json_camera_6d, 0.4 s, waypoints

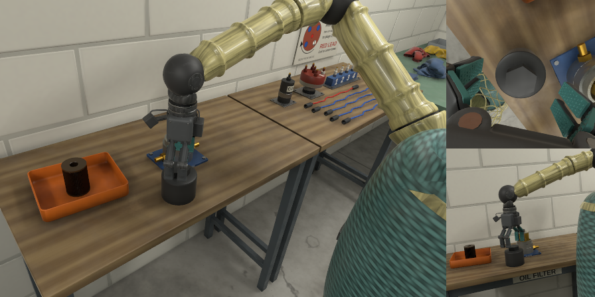R -106 38 796, -11 83 55, 6 -54 84, 112. Camera 1428, 11 -83 -55
{"arm": {"position": [-0.106, 0.038, 0.796], "rotation": [-0.992, -0.126, -0.007, 0.063, -0.545, 0.836], "gripper": 0.112}}

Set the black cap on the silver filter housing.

{"arm": {"position": [-0.112, 0.076, 0.821], "rotation": [-0.992, -0.124, -0.007, 0.062, -0.544, 0.837], "gripper": 0.112}}
